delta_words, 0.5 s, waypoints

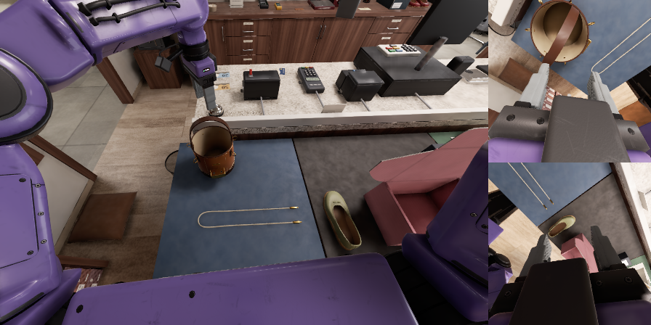R 187 92 408, 0 100 -2, 37 2 93, 62. L -117 319 449, 0 100 0, 57 0 -82, 60. Base. Head -6 56. Camera 1530, 0 83 56, 100 0 0

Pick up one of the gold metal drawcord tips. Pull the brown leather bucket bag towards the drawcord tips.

R right 3 down 117 near 27 tipaway 1 ccw 44 close 18 L left 16 down 54 away 28 cw 24 B500500500 E500499
